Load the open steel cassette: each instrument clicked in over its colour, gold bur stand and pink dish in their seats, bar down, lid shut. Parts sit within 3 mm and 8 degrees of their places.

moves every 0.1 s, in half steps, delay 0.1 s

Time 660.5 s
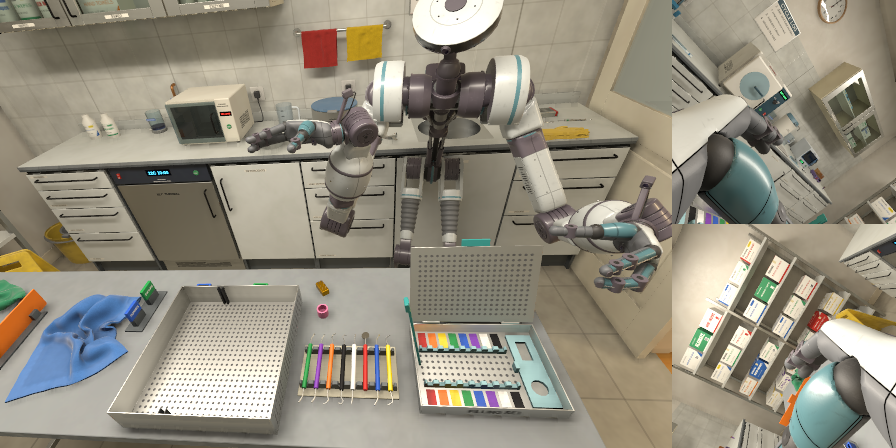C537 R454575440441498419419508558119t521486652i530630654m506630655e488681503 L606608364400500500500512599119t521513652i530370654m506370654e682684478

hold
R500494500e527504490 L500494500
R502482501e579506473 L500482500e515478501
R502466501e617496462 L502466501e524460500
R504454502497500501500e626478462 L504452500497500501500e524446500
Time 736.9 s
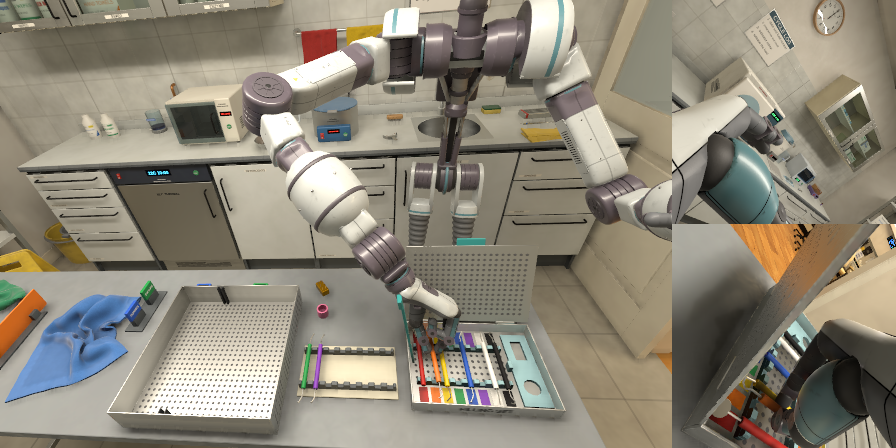C537 R540662352496593463598497483000t521547653i524570655m509555579e455554449 L607572324400500500500512599119t521514652i530370654m506370654e690638444

R497510501t503508498i501491497
R500508500t502506498i501494498
R500510500500502500500t500502499i500498499
Rt499500500i500500499
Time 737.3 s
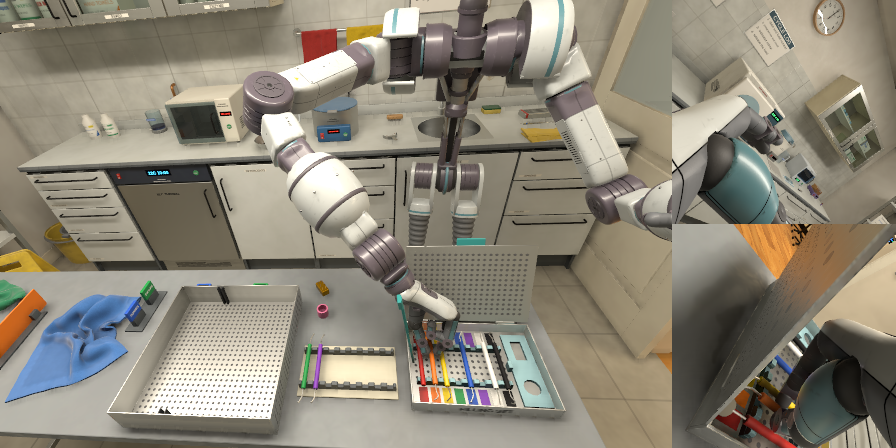C537 R540664352495593463598497480000t521546653i524570655m509555579e456553448 L607572324400500500500512599119t521514652i530370654m506370654e690638444

Ri500501500
Rt500499500
Ri500501500
Rt500496500i499503500
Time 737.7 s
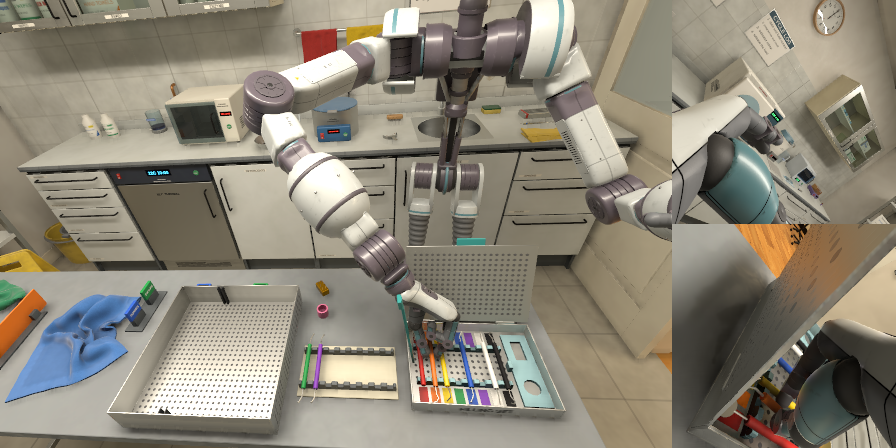C537 R540664352495593463598497479000t521545653i524572655m509555579e456553448 L607572324400500500500512599119t521514652i530370654m506370654e690638444

Rt500494500i499506500m500499503
Rt501492500i499507500m500497505
Rt501492500i499507500m500499509
Rt501492501i499507501m500500505
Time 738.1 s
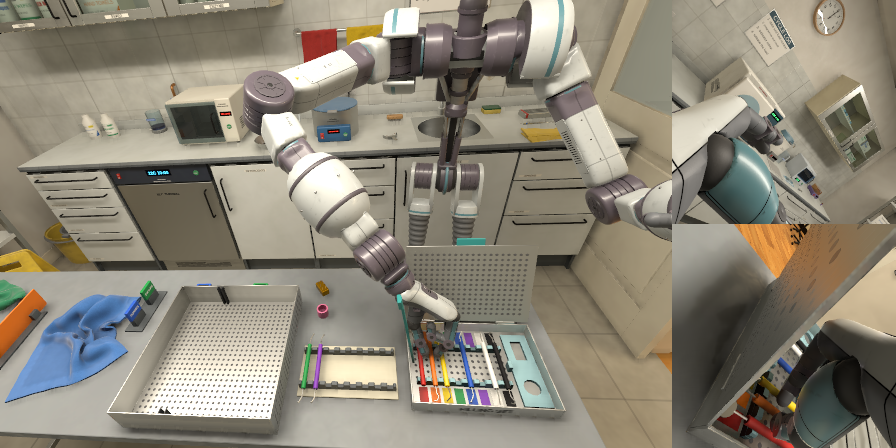C537 R540664352495593463598497479000t521544652i524573654m509554582e456553448 L607572324400500500500512599119t521514652i530370654m506370654e690638444

Rt501492501i499507501m500500504
R499500502t501491502i499507502m500500503
hold
R500498500t501491503i499507502m500500503
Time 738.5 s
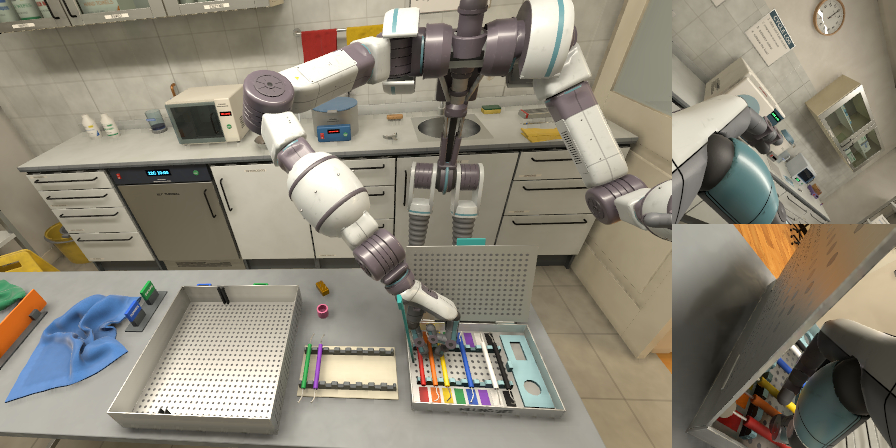C537 R540664352495593463598497479002t521542652i524575654m509553588e456553448 L607573324400500500500512599119t521514652i530370654m506370654e690638444

Ri499507502m500500503
R498500499t501491503
Rm500501502
hold
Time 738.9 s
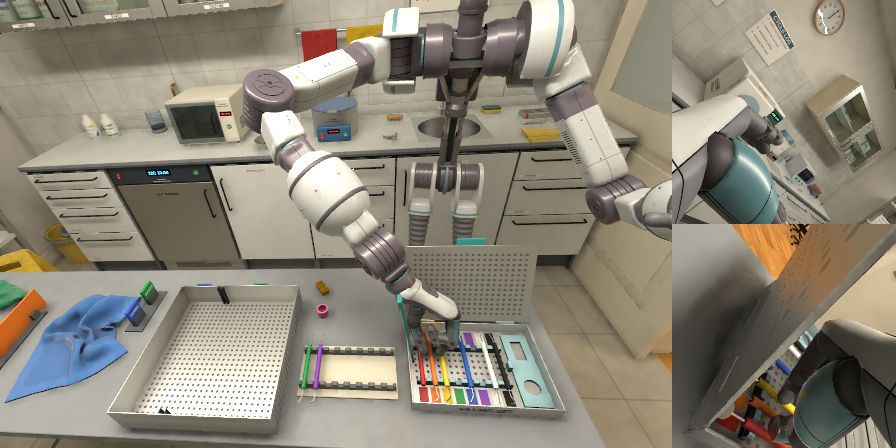C537 R540663353495593463598497479004t522540653i524577655m509554592e456552448 L607572324400500500500512599119t521514652i530370654m506370654e690638444

Rt500497501i500502501
R498502499502498501500t499503500i500496500
R498498499502496501500t500504500i501495500
Rt500505500i501494500
Rt500505500i501494500
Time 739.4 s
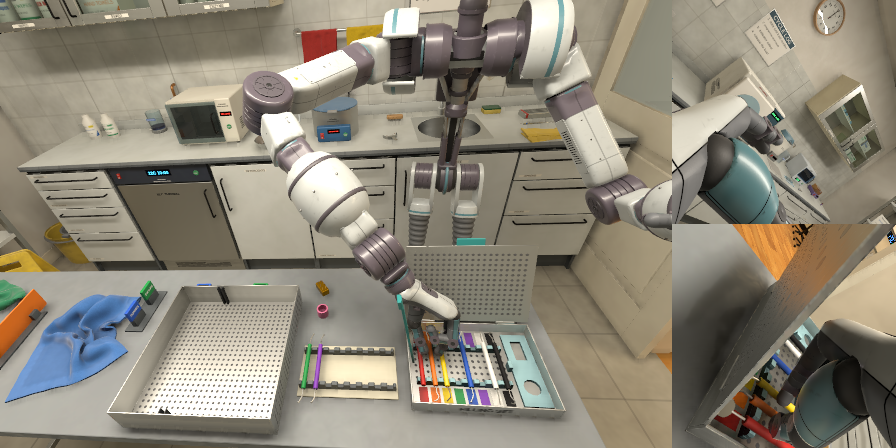C537 R540663353495593463598497481000t522543653i524573655m509554593e455553448 L607573324400500500500512599119t521514652i530370654m506370654e690638444

R500502500t500505500i501494500
R502506501t500505500i501494500
Rt499505500
R503502499t500503499i500496499
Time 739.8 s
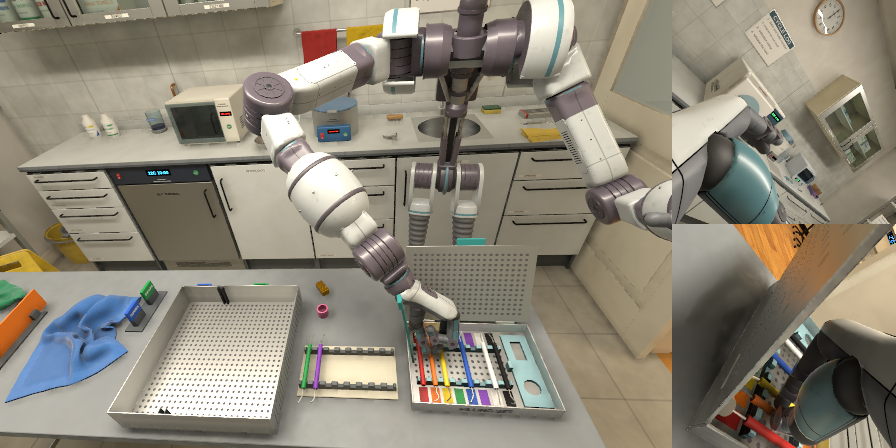C537 R540664353495593463598497481000t522548654i525567656m509554593e455554449 L607572324400500500500512599119t521514652i530370654m506370654e690638444

R501504498t500508497i501491497m500500498
R501508498t501506498i501493498m500499496
R500514500t501505499i501495499
R498516499m500500496
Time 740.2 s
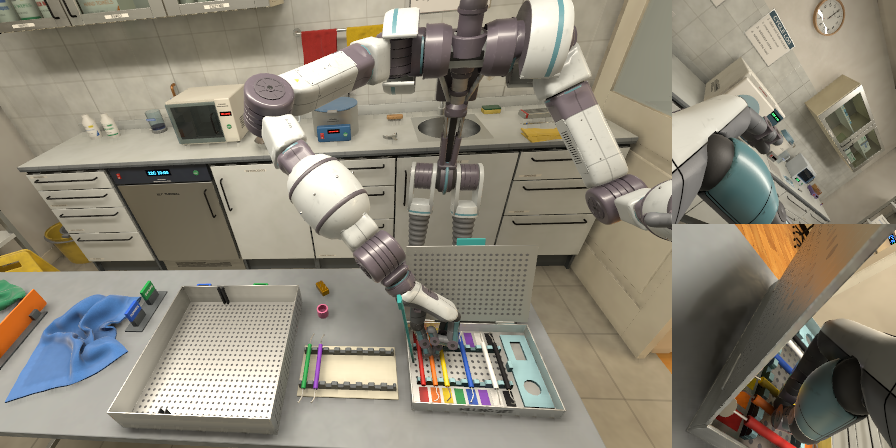C537 R540664352495593463598497481000t521550653i525565655m509554591e456554448 L607572324400500500500512599119t521514652i530370654m506370654e690638444

R496520500t501507498i501493498
R496524500m500501497
hold
R493524501m500500499
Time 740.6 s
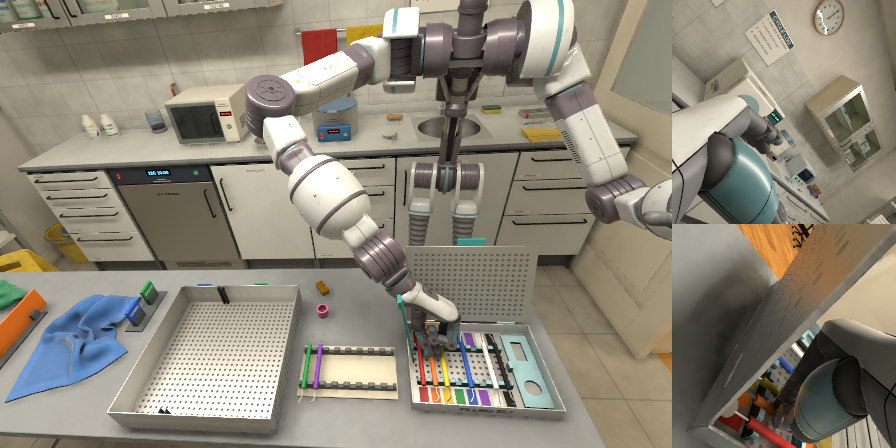C537 R541665352496593463598497481000t520550653i525564655m509554586e456556448 L607572325400500500500512599119t521514652i530370654m506370654e690638444

hold
hold
R496504500
R496484500t502502499i501497499m500500502
R489464504t501496500i499506501m500500505
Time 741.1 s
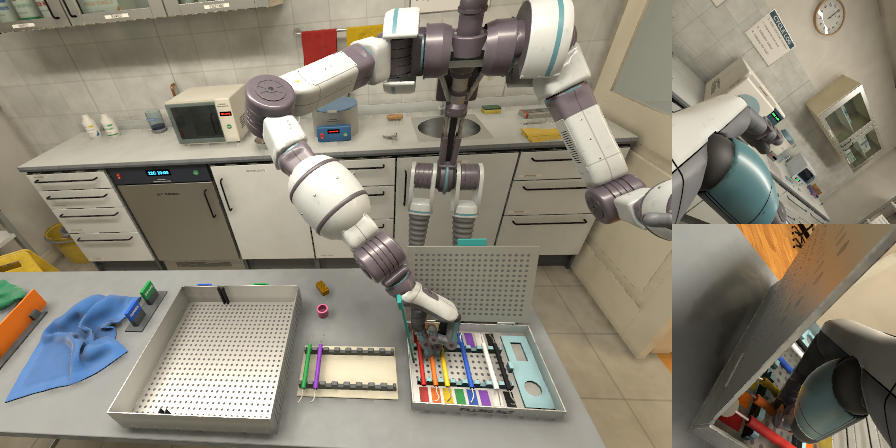C537 R540665352496593463598497481000t520550653i525565655m509554586e456555448 L607573325400500500500512599119t521514652i530370654m506370654e690638444

R478448509503500504500t501491500i498512501m500500506
R456458523506502505500t501493500i498514501m500500505
R434480533510502507500
R415498531513502510500
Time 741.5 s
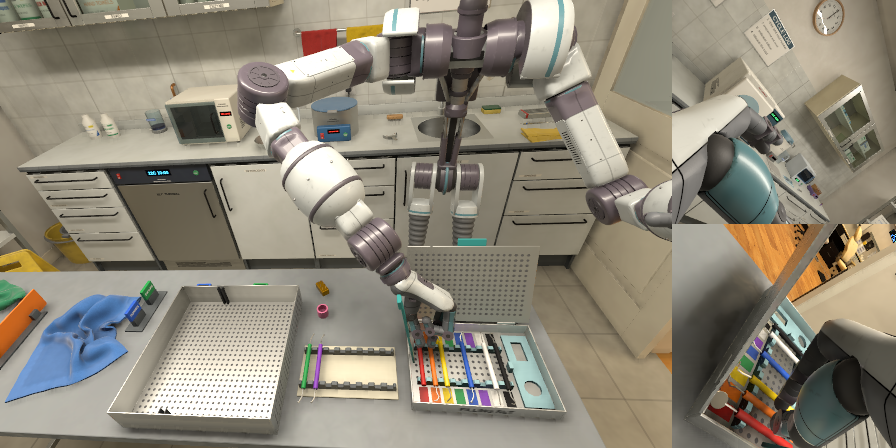C537 R535656354493593465598500481000t521544653i524571657m509554592e452548451 L607572324400500500500512599119t521514652i530370654m506370654e690638443

R406502522515502511500i500500499
R402502507516502514500
R401504493517502515500
R406504478517502515500
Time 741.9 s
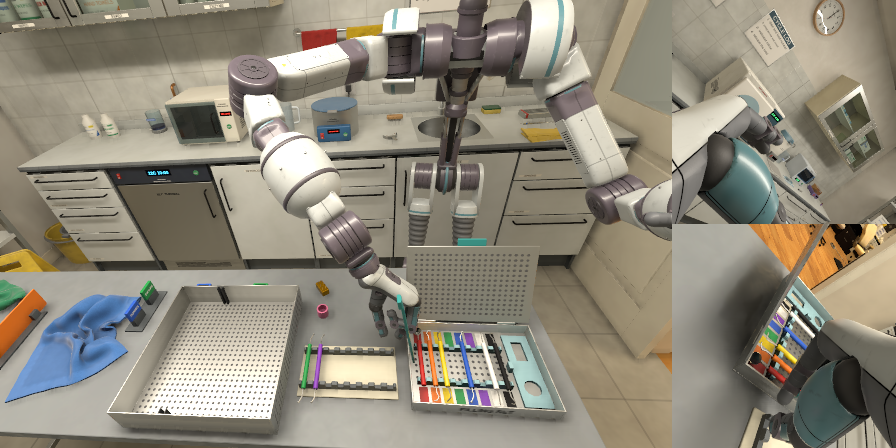C537 R516656360486595474597509480002t522542653i524575655m509554593e446545459 L607572324400500500500512599119t521514652i530370654m506370654e690638444

R407508467516502514500
R408504461516502514500
R408498461514502513500
R411498463513502510500
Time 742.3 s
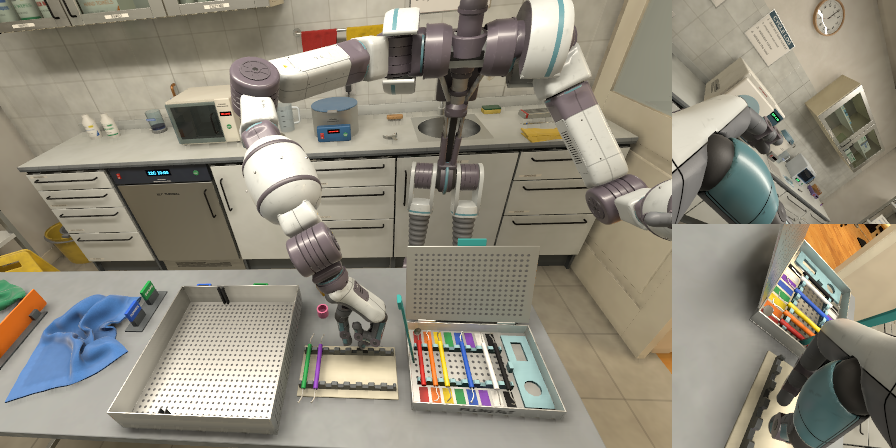C537 R496657355476596485596521480002t522542653i524575655m509554593e448547456 L607572324400500500500512599119t521514652i530370654m506370654e690638444

R420506469511502510500
R446522479
R471530486
R489524495
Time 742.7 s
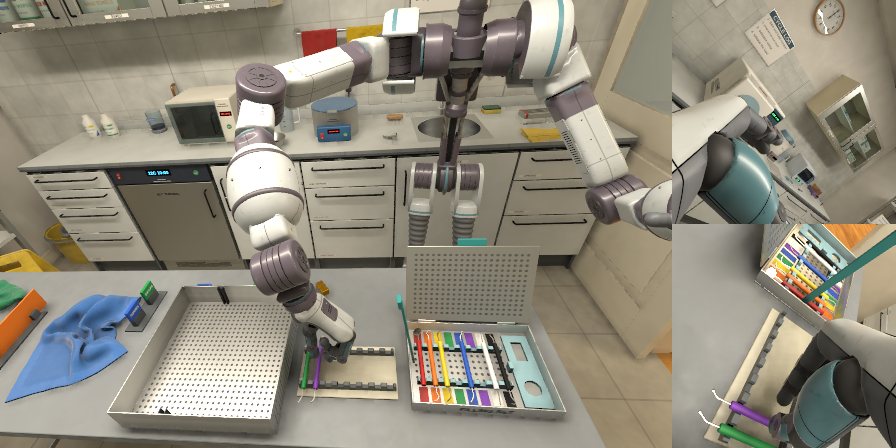C537 R480658349471595492594527481002t522542653i524575655m509554593e452550452 L607572324400500500500512599119t521514652i530370654m506370654e690638444

hold
hold
hold
hold
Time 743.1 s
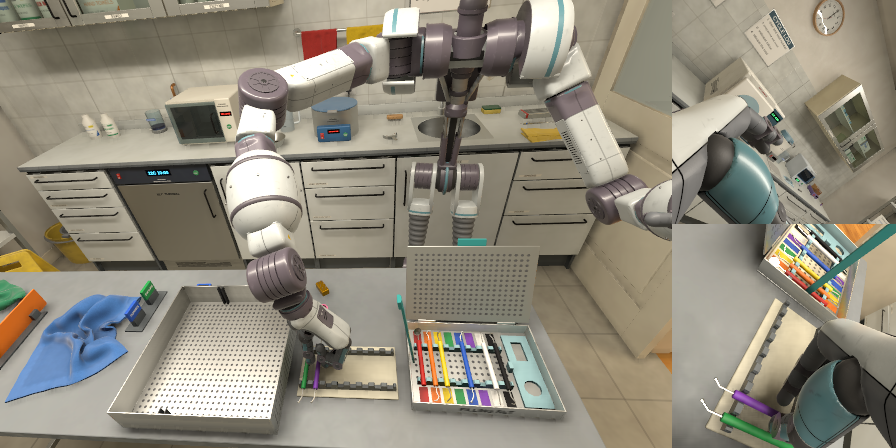C537 R478661348471595492594528481002t522542653i524575655m509554593e453552451 L607572324400500500500512599119t521514652i530370654m506370654e690638443

hold
R498510499
R500518500
R502522501499500502500
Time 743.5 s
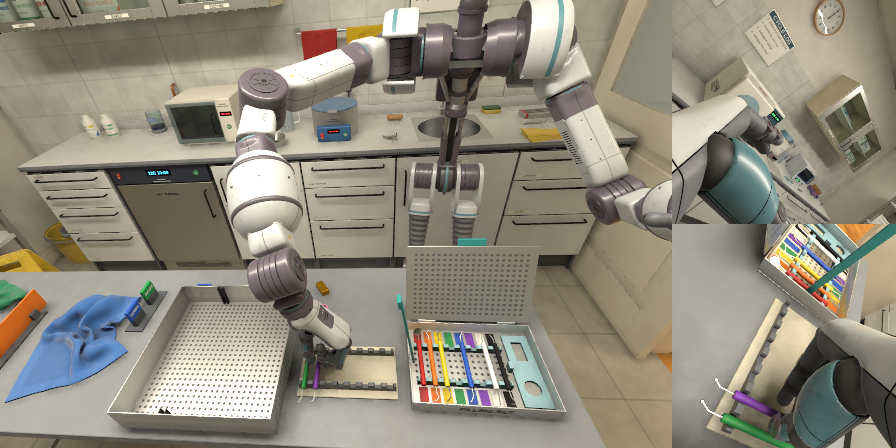C537 R478662348470595492594528481002t522542653i524575655m509554593e453552451 L607572324400500500500512599119t521514652i530370654m506370654e690638444

R500518500
R499514502
R499510502t500501500i501497500
R498506499t500504500i501494500
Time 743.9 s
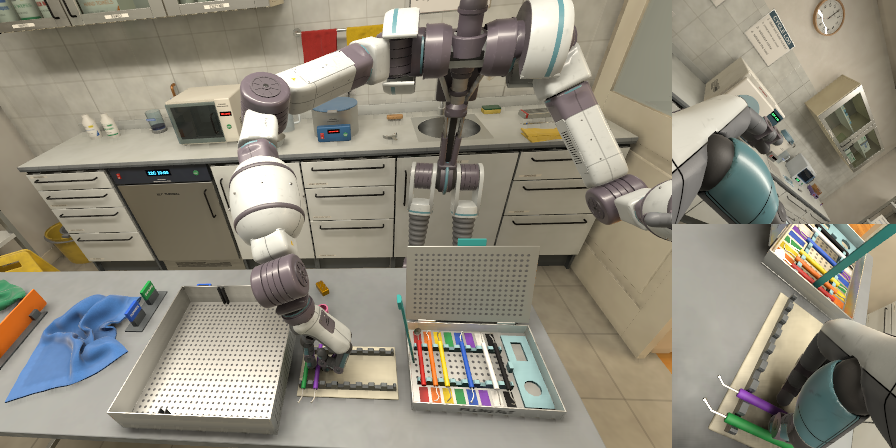C537 R478666348470595492594528481002t522542653i524575655m509554593e454554450 L607572324400500500500512599119t521514652i530370654m506370654e690638444

R496504500
Rt500499500i501494500
Rt500502500i500497499
Rt501507498i501492497m500500498
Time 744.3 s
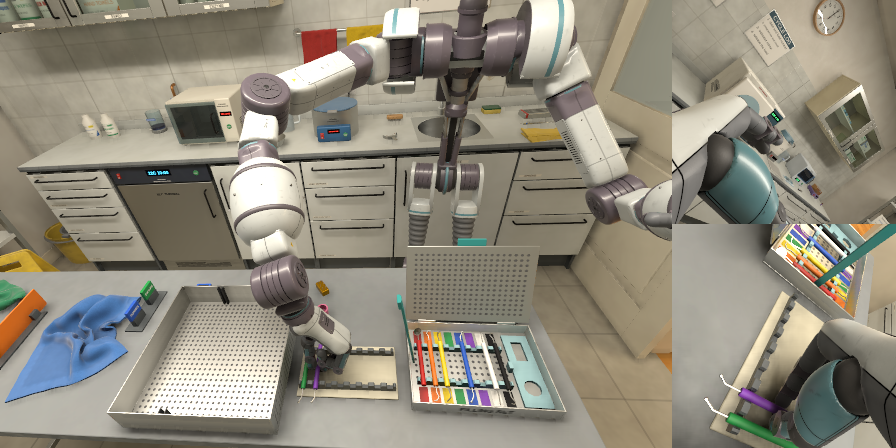C537 R477666348470595492594528481000t521544653i524571656m509554593e454555451 L607572324400500500500512599119t521514652i530370654m506370654e690638444

Rt502514496i502488495m500499496
R498498499t501515495i502487495
R504480495t501515495i502487495m500500496e502482501
R515460492m500500496e502470496
